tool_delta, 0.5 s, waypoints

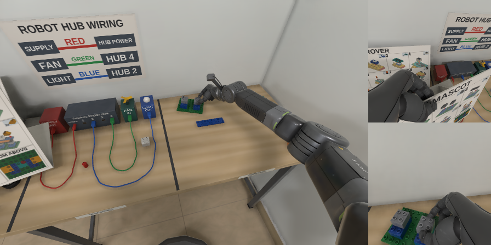R 77 527 630, -61 78 9, 15 0 99, 13, tips 18 28 124, 15 67 125, 6 45 64, -11 43 57, -22 42 52. L -636 221 245, 65 76 -2, 30 -29 -91, 0, tips 16 -41 124, 21 -53 126, 5 -51 124, -12 -48 121, -28 -50 110. Base. Head -9 45. Camera 573, 1 74 67, 100 -1 0

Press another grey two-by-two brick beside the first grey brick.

R489497511500499501487t503542479i509456476m500500499r501499500l500500500 L500501499500500500500t503463478i498526486m500509495r501504498l500499500 B500500500 E500500
